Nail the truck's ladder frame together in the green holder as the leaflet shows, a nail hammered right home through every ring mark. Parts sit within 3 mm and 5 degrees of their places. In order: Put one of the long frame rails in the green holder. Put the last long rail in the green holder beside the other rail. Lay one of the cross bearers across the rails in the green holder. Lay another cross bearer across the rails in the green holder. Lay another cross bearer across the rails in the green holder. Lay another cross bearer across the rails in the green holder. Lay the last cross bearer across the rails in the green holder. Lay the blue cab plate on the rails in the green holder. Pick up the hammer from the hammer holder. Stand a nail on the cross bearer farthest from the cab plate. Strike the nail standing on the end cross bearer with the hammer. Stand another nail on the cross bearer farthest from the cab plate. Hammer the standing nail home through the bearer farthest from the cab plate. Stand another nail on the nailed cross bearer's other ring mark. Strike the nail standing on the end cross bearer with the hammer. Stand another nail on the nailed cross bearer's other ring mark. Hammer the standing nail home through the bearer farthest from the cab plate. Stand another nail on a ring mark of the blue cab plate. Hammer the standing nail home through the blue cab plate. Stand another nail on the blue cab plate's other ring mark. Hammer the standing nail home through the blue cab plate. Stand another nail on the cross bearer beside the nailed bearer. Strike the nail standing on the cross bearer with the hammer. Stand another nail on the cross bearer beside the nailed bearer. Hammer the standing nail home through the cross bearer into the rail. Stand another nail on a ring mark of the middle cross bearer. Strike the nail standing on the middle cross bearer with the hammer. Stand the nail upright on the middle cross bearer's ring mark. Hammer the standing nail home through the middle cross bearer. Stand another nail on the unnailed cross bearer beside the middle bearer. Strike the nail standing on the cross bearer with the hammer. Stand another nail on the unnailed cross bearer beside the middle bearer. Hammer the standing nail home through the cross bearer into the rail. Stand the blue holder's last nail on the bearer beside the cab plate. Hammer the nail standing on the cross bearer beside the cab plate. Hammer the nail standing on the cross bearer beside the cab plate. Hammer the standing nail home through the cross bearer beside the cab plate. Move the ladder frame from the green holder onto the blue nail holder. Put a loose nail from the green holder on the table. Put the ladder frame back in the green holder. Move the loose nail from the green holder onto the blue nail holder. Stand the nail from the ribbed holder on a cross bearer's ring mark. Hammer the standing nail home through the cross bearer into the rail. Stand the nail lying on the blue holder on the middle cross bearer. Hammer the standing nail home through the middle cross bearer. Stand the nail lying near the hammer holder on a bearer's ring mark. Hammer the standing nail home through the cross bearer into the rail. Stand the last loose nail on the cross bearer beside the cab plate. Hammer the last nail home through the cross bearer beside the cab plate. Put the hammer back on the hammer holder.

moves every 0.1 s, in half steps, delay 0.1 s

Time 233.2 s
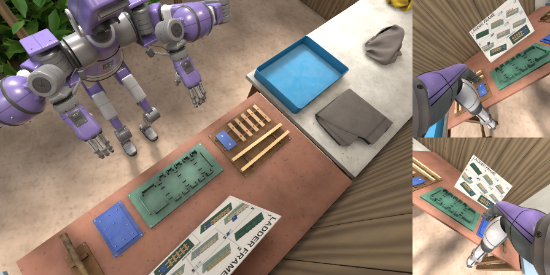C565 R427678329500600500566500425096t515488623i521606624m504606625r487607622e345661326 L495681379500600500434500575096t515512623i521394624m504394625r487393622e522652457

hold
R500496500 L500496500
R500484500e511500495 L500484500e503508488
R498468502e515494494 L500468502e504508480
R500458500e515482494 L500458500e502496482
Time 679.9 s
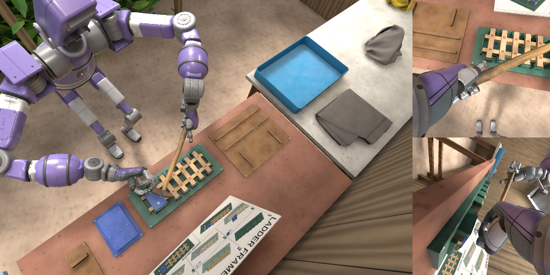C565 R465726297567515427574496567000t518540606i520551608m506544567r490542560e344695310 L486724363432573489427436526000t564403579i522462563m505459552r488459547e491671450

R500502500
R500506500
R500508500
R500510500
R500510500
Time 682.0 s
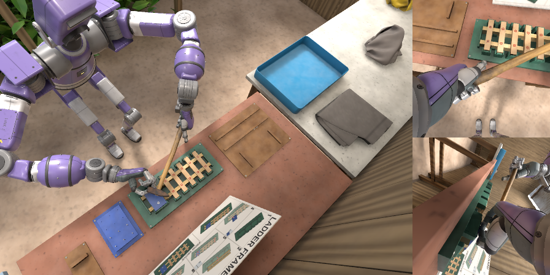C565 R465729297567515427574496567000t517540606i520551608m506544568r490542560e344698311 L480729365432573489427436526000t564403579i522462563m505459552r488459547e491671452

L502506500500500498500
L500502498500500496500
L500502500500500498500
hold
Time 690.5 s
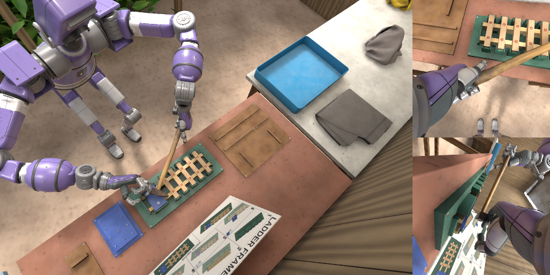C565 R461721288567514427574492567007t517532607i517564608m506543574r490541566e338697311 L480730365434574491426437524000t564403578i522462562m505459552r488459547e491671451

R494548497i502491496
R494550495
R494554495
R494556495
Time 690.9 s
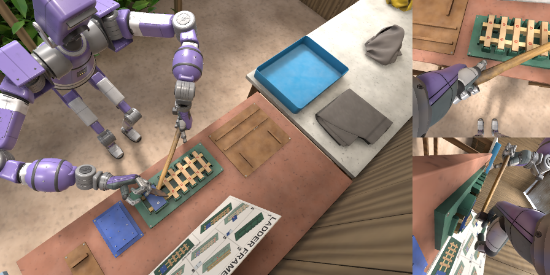C565 R460721288567513427574491567007t517532607i517564608m506543574r490541566e338699312 L479730365434574491426437524000t564403578i522462562m506459552r488459547e491671451

Ri502490496
R496556498
R496558498
hold
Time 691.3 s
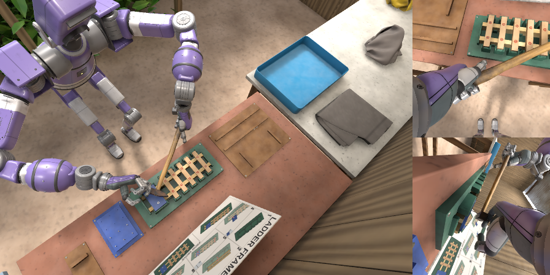C565 R460721288567513427574490567007t517532607i517564608m506543574r490541566e338699312 L479730365434574491426437524000t564403578i522462562m506459552r488459547e491671450

Ri502489496
Ri502489495
hold
Ri502488495
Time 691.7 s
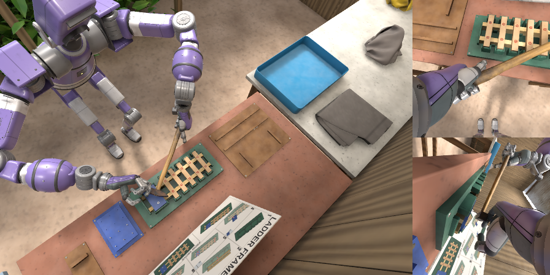C565 R460721288567513427574490567007t517532607i517564608m506543574r490541566e338699312 L479730365434574491426437524000t564403578i522462562m506459552r488459547e491671450

hold
hold
hold
hold
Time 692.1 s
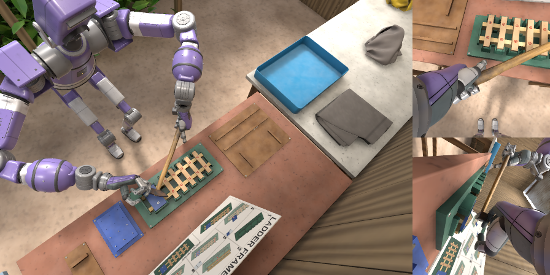C565 R460721288567513427574490567007t517532607i517564608m506543574r490541566e338699312 L479730365434574491426437524000t564403578i522462562m506459552r488459547e491671450

hold
Ri502488496
hold
Ri503488495
hold
Ri503488495
R496552496
R502510500
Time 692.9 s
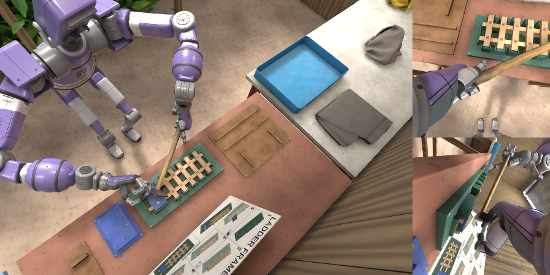C565 R460721288567513427574490567006t517532607i518563608m506543574r490541566e338699312 L479730365434574491426437524000t564403578i522462562m506459552r488459547e491671450

R509454507e503440488
R515402510e505422489
R517368514i499503501e511412491
R514368516i498509504e511418495
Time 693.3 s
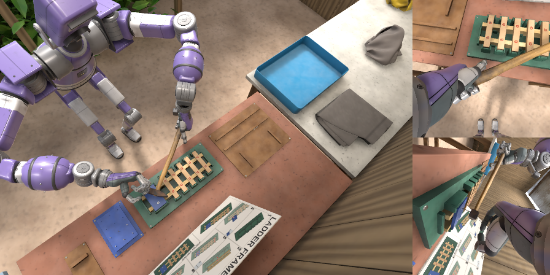C565 R463707290567515427574495567001t517532607i520552603m506543574r490541566e340684309 L480730365433574491426437524000t565404578i522462562m505459552r488459547e491671451

R509422511i497510504
R502476502t500503500i499500503
R496508485504506502500t500505500i500496501
R489524469508514505500
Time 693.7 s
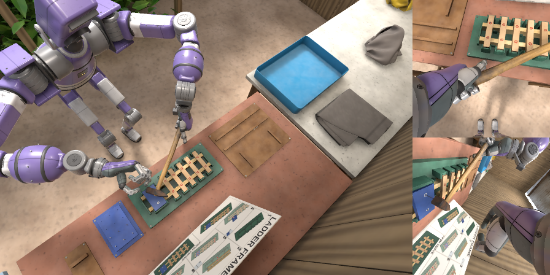C565 R464693291566515427574496567003t517533607i518559608m506543574r490541566e340678309 L480730365434574491426437524000t565404578i522462562m505459552r488459547e491671451

R485536456511522509500t501504500i501494500
R480546445515526512500i501495500
R478548441515528512500i500495500
R478548441515528512500t500502499
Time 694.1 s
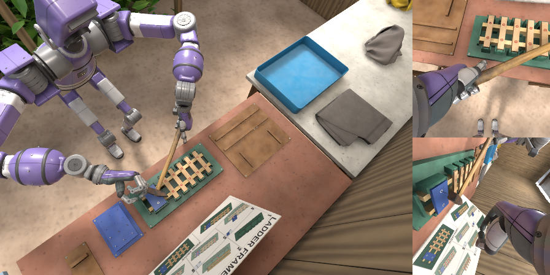C565 R460702280552526419585496553000t518538607i519553608m506543574r490541566e341677309 L480730365434574491426437524000t565404578i522462562m505459552r488459547e491671451

R480546443515528512500t499504499i500499499
R482542448513526511500
R486532460509518509500t500504500
R489524473508514505500t501501499i501496499m500500499
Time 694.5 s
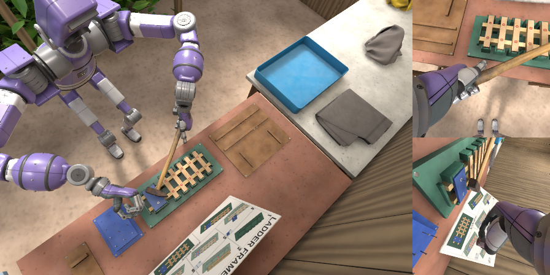C565 R455712269533538414594499535000t517540606i519552608m506543574r490541566e345677309 L480730365434574491426437524000t565404578i522462562m505459552r488459547e491671451

R495512487504508502500i501496498m500500497r500500498
R498504496r500500497
Rm500500497
Rt500502499m500500497r500500497
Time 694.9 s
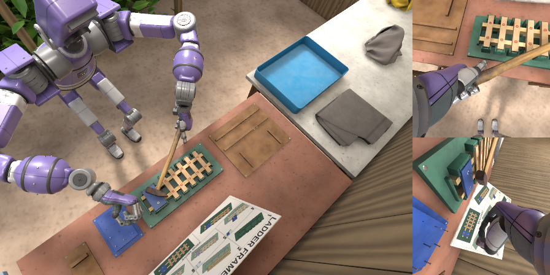C565 R454714266528541413595500531000t518539606i520551608m506543571r490541563e345677309 L480730365434574491426437524000t565404578i522462562m505459552r488459547e491671451

Rr500501498 L500496500
L500480500
L500462500
L500448500
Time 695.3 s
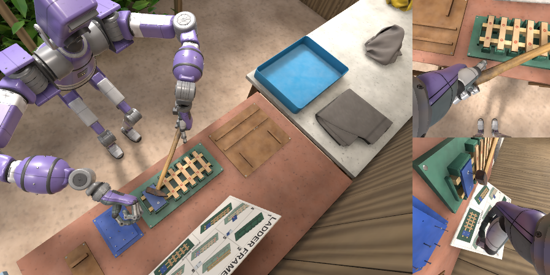C565 R454714266528541413595500531000t518539606i520551608m506543569r490541561e345677309 L480728365434574491426437524000t564403578i522462563m505459552r488459547e491670451

L500442498
L502450498491498493500e496472514
L504460498484496482500
Ri500498499 L500468502481492468500
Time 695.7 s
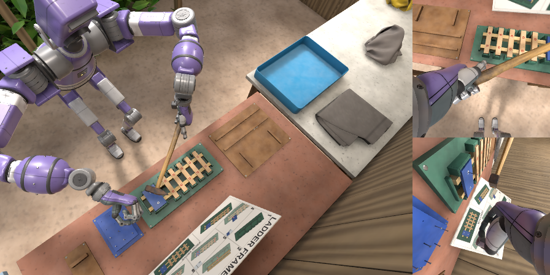C565 R454714266528541413595500531000t518539606i520551608m506543569r490541561e345677309 L480717364437577489423441524000t564403578i522462563m505459552r488459547e490664453

L494472503480490458500
L488470503481490450500
L485474504483490450500
L485474504483488450500e491478493
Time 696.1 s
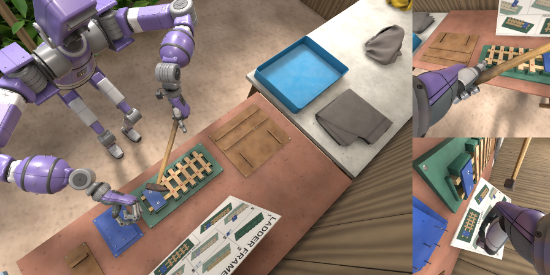C565 R454714266528541413595500531000t518539606i519551608m506543569r490541561e345677309 L480712365466591477407471523000t564404579i522462563m505459552r488459547e488656456

L485476504483488450500e492484483
Ri500499499 L486476502483490450500e491488471
L488476503483490450500e494502461
Rt500501499 L488476503483488452500
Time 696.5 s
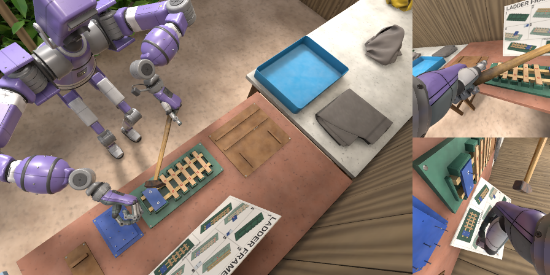C565 R454714266528541413595500531000t518539606i519551608m506543569r490541561e345677309 L478707365504594467402510516000t565404579i522462563m505459552r488459547e486654450

L486478502483488450500
L486480500483488450500
L488480501483488452500
Rt500502499 L488482501485490452500e464480428
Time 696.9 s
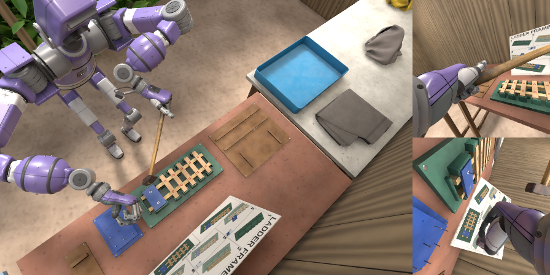C565 R454714266528541413595500531000t518539606i519551608m506543569r490541561e345677309 L477702365540582460411546505000t565404579i522462562m505459552r488459547e482652437

L488486501486490458500e442448427
L492488501488492466500e429434436
L496466498483492476500e434436461
L497356475444494494500e463428530
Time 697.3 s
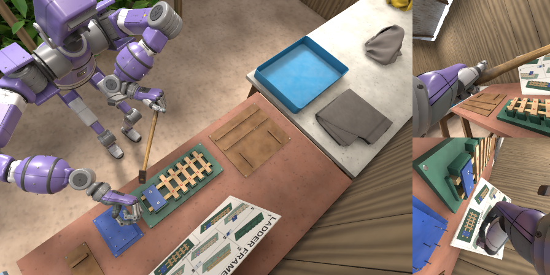C565 R454714266528541413595500531000t517539606i519551608m506543569r490541561e345677309 L476698365564564457429570496000t565404579i522463562m505459552r488459547e469639424

L496280463417498505500e492440572
L498452498478500502500e502490518
L504682533561500497500e500552430
L506770541593500494500e496592387
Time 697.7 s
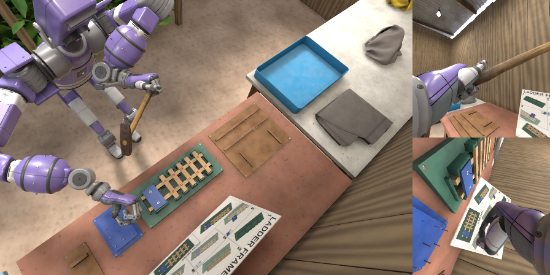C565 R454714266528541413595500531000t517539606i519551608m506543569r490541561e345677309 L475681363566552446430568480000t564403578i522462562m505459552r488459547e467636425

L504746541587500493500e490614388
L500690534567500495500e495612419
L497504506500500502500e506504503
L497324474437500509500e509400581
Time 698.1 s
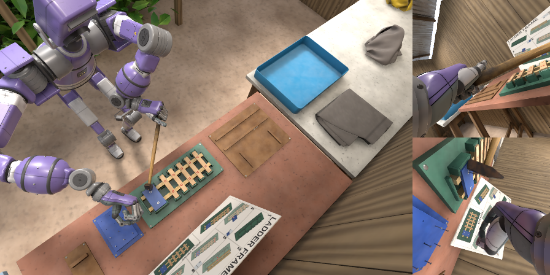C565 R454714266528541413595500531000t517539606i519551608m506543569r490541561e345677309 L476727370569569479433572519000t562400574i522462562m505459553r488460548e467652411

Ri500498499 L497374472437498507500e495424546
L497528488469500505500t499500501e485520468
L503588494t501503503
L503538494
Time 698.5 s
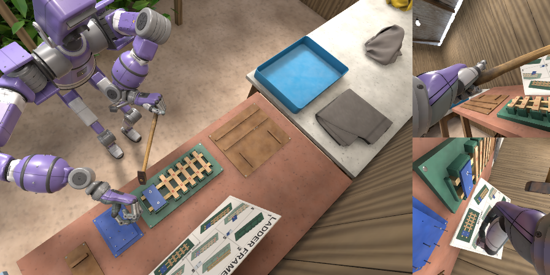C565 R454714266528541413595500531000t517539606i519551608m506543569r490541561e345677309 L476713365566562458430572495000t564403579i522463561m505459552r488459547e465648411

hold
Lt501501501
hold
L502500500
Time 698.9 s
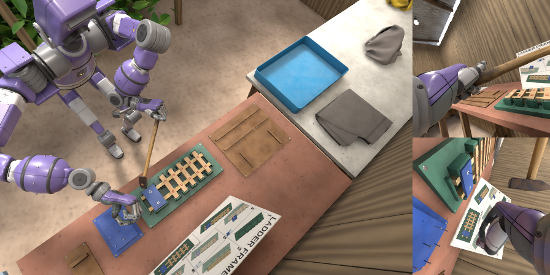C565 R454714266528541413595500531000t517539606i519551608m506543569r490541561e345677309 L476715365567562458431572496000t563404579i522463562m505459552r488459547e465649411

L506490501494502501500
L516470500494510501500e524486539
L531448493494516501500e548480574
L543434491496520502500e559482601
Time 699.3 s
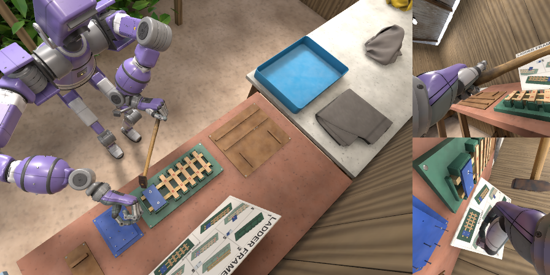C565 R454714266528541413595500531000t517539606i519551608m506543569r490541561e345677309 L478711364565562455430572499000t564404579i522463561m505459552r488459547e470646419

L545434489496520502500e555488607
L537446492494518501500e542498591
L520420486479512504500e533502580
L503350474448506512500e516484576
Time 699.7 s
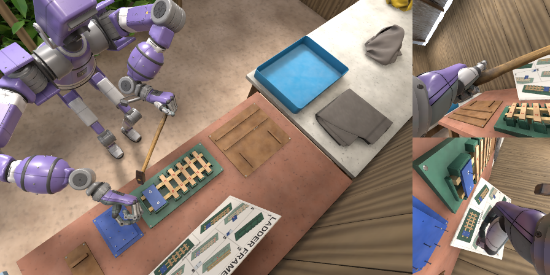C565 R454714266528541413595500531000t517539606i519551608m506543569r490541561e345677309 L487698362558562447430571507000t564404579i522463562m505459552r488459547e479644439

L494290465423502520500e497464564
L494388483457502511500e509502529
L504590517525500493500e526546487
L514744536579500480500e523572440
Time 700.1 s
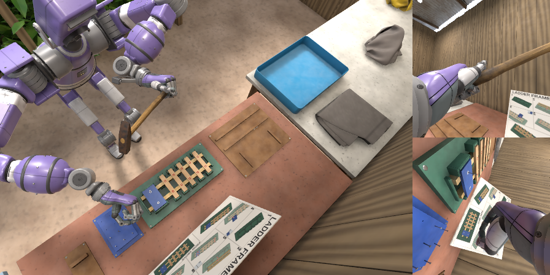C565 R454714266528541413595500531000t517539606i519551608m506543569r490541561e345677309 L486671357553546429425565487000t564403578i522463561m505459552r488459547e481644445

L515808546604500473500e511598397
L509764543589500476500e501602396
L497522508506500499500e501510492
L488334477440500520500
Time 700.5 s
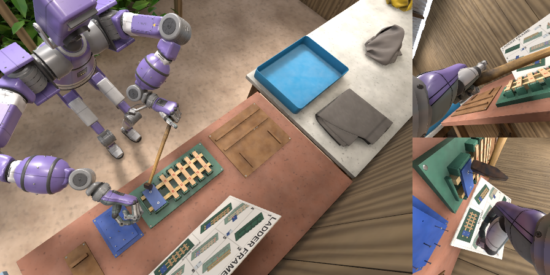C565 R454714266528541413595500531000t517539606i519551608m506543569r490541561e345677309 L489725366563569465437572529000t563401576i522462561m505459552r488459548e482657431

L490402477444500516500t500501502e528522555
Re502502500 L497548492475500507500e537614512
L504586498t501502502e525602495
L502530500e508540501
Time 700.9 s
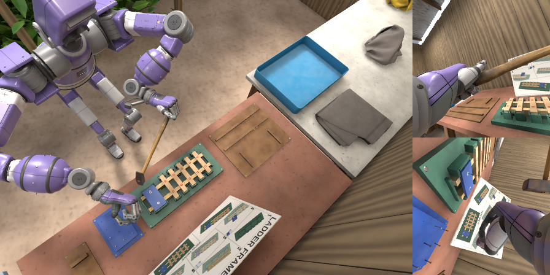C565 R454714266528541413595500531000t517539606i519551608m506543569r490541561e345677309 L487714362558562447431572509000t564404579i522463561m505459552r488459548e487669437

hold
hold
L500498498496500504500
hold
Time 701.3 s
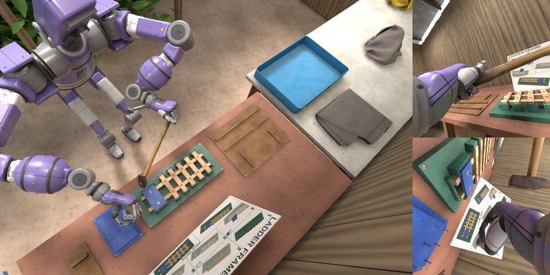C565 R454714266528541413595500531000t517539606i519551608m506543569r490541561e345677309 L487716362558561446431572508000t564403579i522463562m505459552r488459548e488669437

Re500498500 L496412485465500510500e502474520
L490284463421500522500e498440536
L492356477446502514500
L504612523535502492500e506538487
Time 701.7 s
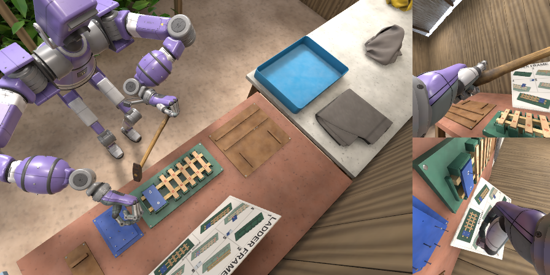C565 R454714266528541413595500531000t517539606i519551608m506543569r490541561e345677309 L486687356553545428426565486000t563403578i522463561m505459552r488459548e487662442

L515790544595500476500e498590441
L517830550610500470500e482620411
L503666530556500486500
L493402493473500511500e508458533
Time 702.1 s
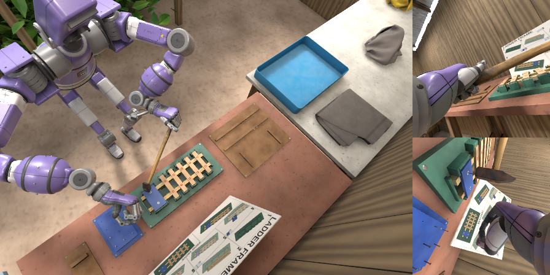C565 R454714266528541413595500531000t517539606i519551608m506543569r490541561e345677309 L489740365562568460436573525000t555394568i523461563m506461555r488464552e486680431

Re500498500 L488236458423500524500e513392566
L484170444398500527500e501390561
L489322475444500514500t499500501e499448530
L504604523535500490500t501501501e502526484
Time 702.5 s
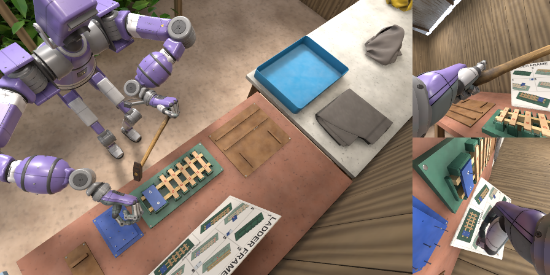C565 R454714266528541413595500531000t517539606i519551608m506543569r490541561e346676309 L486688356553545428425565485000t563403578i522463561m505459552r488459547e487663442

L517790544597500474500e496586441
L518834552614502470500e483622418
L505660531556502484500e489562457
L493406493473500511500e508462533
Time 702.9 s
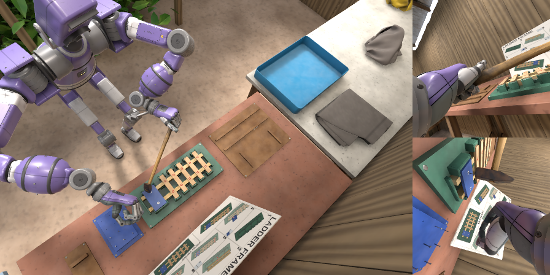C565 R454714266528541413595500531000t517539606i519551608m506543569r490541561e345677309 L489741365562568460436573526000t556394568i523461563m506461555r488464552e486680431

L490236461423498526500e515396568
L486172446396500527500e500388558
L488332477444500512500t498500501
L504608521537500490500t501501501e504528484
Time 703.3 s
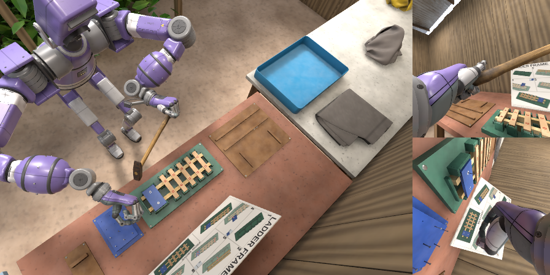C565 R454714266528541413595500531000t517539606i519551608m506543569r490541561e346677309 L486689356553544428425565485000t563402578i522463561m505459552r488459548e487663441

L517788544597500474500t502503503e498584443
L518834554614502468500e481624415
L505656529554502484500
L491406493473500511500e510458533
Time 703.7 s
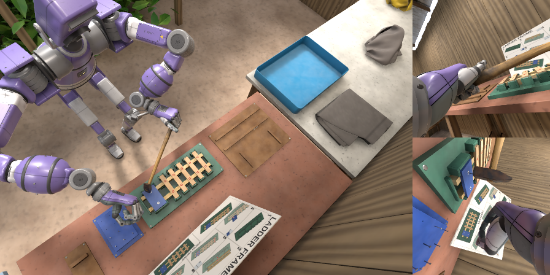C565 R454714266528541413595500531000t517539606i519551608m506543569r490541561e346677309 L489741365562568460436573525000t555394568i523461563m506461555r488464552e486681431

L491320475452500517500e511414547
L494388483473500507500t502504504e503450526
L498466498e501488510
hold
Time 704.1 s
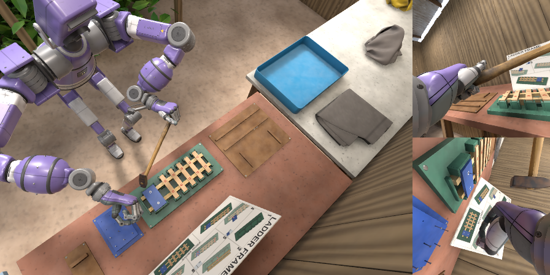C565 R454714266528541413595500531000t517539606i519551608m506543569r490541561e346676309 L487717362557561445430571507000t563403578i522463562m505459552r488459547e488670437

L500496500
L496410483467500508500e502470516
L490280461421500522500e497438532
L492356477446500514500t501501501
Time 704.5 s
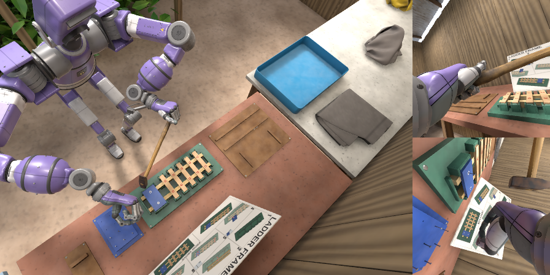C565 R454714266528541413595500531000t517539606i519551608m506543569r490541561e346676309 L487704358555555437428570498000t563404579i522463562m505459552r488459547e487663440

L502602520531500493500e503534488
L515792546597500476500e496592443
L518834552614500468500e479622413
L505662529554502484500
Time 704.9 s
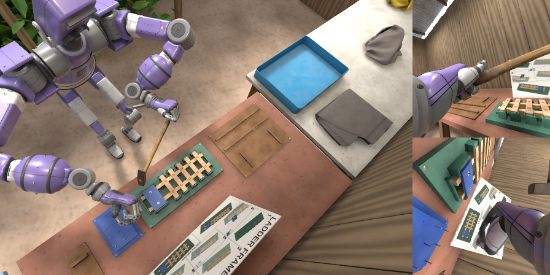C565 R454714266528541413595500531000t517539606i519551608m506543569r490541561e346676309 L489730363560566455434572518000t564403578i522463562m505459552r488459548e486678430

L491404493471500511500e510460533
L490238463423498526500e515392566
L486178446400500527500e502390557
L490336477448500512500t498500501e499448528
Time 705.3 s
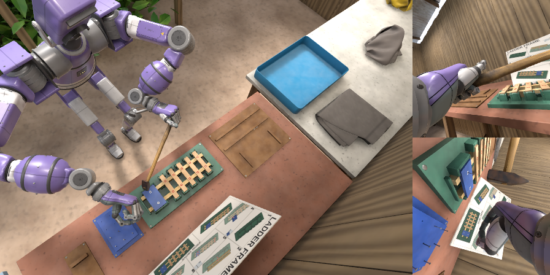C565 R454714266528541413595500531000t517539606i519551608m506543569r490541561e346676309 L487705358555554436428569496000t563403578i522463561m505459552r488459548e488665440

Re498506500 L504598519535500490500t501501501e502526486
L517790546597500474500e498590445
L516830552612502470500e479620415
L505666531556502484500
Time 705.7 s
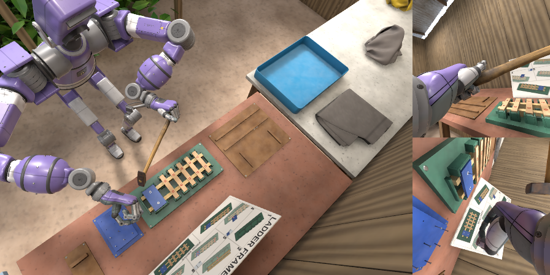C565 R454714266528541413595500531000t517539606i519551608m506543569r490541561e346677309 L489730363560566454433572518000t564403578i522463561m505459552r488459548e486678430

L493406493473500511500e510458533
L490236463423498526500e517390568
L486174446398498527500e504390559
L489326475444500514500t498500501e499450528
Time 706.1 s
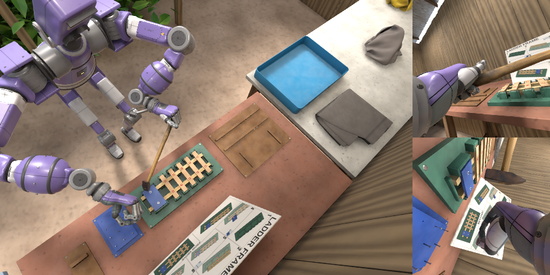C565 R454714266528541413595500531000t517539606i519551608m506543569r490541561e346676309 L487706358555554436427569497000t564403579i522463561m505459552r488459548e488665440

L504598521535500490500t501501501e502526486
L517790546598500472500e496590443
L518830552612502468500e479626417
L503652528552502486500e486560458
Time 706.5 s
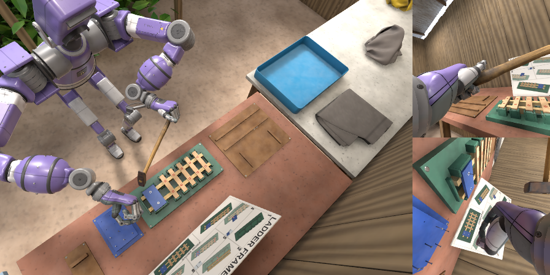C565 R454714266528541413595500531000t517539606i519551608m506543569r490541561e346676309 L489731363560566455434573519000t564403578i522463562m505459552r488459548e486679430

L491400493470500513500e509454531
L488234458423498526500e517390566
L486174444398500527500t502504504e503388561
L490328477444502512500t499500501e500446534
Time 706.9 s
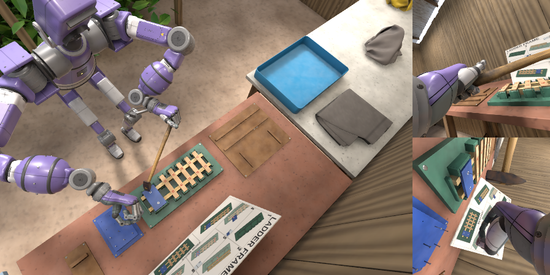C565 R454714266528541413595500531000t517539606i519551608m506543569r490541561e345677309 L487706358555555437427569497000t564403578i522463561m505459552r488459547e487665440

Re502502500 L504596521533502490500t501502501e502528486
L515792546597500474500t502503503e496592441
L517826550612500468500e477622413
L505658529554500486500
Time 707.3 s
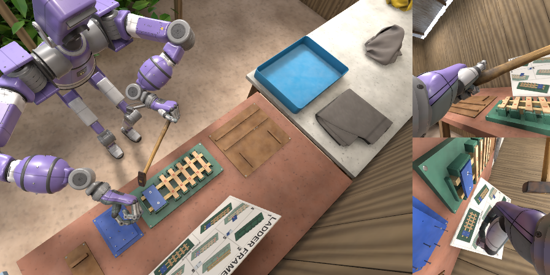C565 R454714266528541413595500531000t517539606i519551608m506543569r490541561e346677309 L488731363560566454433572518000t564403578i522463561m505459552r488459548e486679430

L493408493473500511500e510462533
L492238463423498524500e519392568
L486170446398500529500t501504505e503386561
L488324477444500516500t497500501e500444532
